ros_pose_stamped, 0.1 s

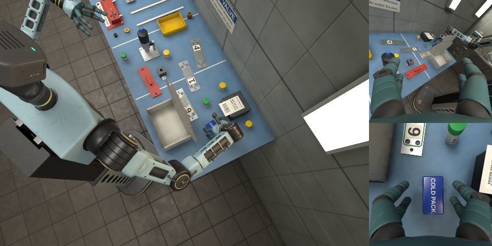R 446 -380 54, 11 41 -91, 97 -26 0, 82, tips 19 -48 131, 19 50 131, -19 50 131, -19 -50 131. L 399 272 369, 21 -88 -42, -81 -40 43, 112, tips 19 66 131, 19 -66 131, -19 -66 131, -19 66 131. Base. Camera 117 -453 1180, 21 17 -96, 64 -77 0
right_pose: {position: {x: 0.4458, y: -0.3797, z: 0.0539}, orientation: {x: -0.776, y: -0.593, z: -0.171, w: 0.132}}
right_gripper: {position: 0.0821}
right_thumb: {thumb_x: 0.0186, thumb_y: -0.0482, thumb_z: 0.1310}
right_index: {index_x: 0.0186, index_y: 0.0501, index_z: 0.1312}
right_middle: {middle_x: -0.0186, middle_y: 0.0496, middle_z: 0.1312}
right_ring: {ring_x: -0.0186, ring_y: -0.0497, ring_z: 0.1312}
left_pose: {position: {x: 0.3994, y: 0.2720, z: 0.3694}, orientation: {x: 0.769, y: -0.342, z: 0.329, w: 0.428}}
left_gripper: {position: 0.1117}
left_thumb: {thumb_x: 0.0186, thumb_y: 0.0661, thumb_z: 0.1310}
left_index: {index_x: 0.0186, index_y: -0.0661, index_z: 0.1310}
left_middle: {middle_x: -0.0186, middle_y: -0.0661, middle_z: 0.1310}
left_ring: {ring_x: -0.0186, ring_y: 0.0662, ring_z: 0.1310}
base: {forward: 0.0000, left: 0.0000, turn_left: 0.000}

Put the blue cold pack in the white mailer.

right_pose: {position: {x: 0.4506, y: -0.3715, z: 0.0333}, orientation: {x: -0.776, y: -0.593, z: -0.171, w: 0.131}}
right_gripper: {position: 0.0724}
right_thumb: {thumb_x: 0.0186, thumb_y: -0.0422, thumb_z: 0.1320}
right_index: {index_x: 0.0186, index_y: 0.0400, index_z: 0.1322}
right_middle: {middle_x: -0.0186, middle_y: 0.0396, middle_z: 0.1322}
right_ring: {ring_x: -0.0186, ring_y: -0.0397, ring_z: 0.1322}
left_pose: {position: {x: 0.3996, y: 0.2720, z: 0.3694}, orientation: {x: 0.769, y: -0.343, z: 0.329, w: 0.428}}
base: {forward: -0.0001, left: -0.0001, turn_left: 0.000}
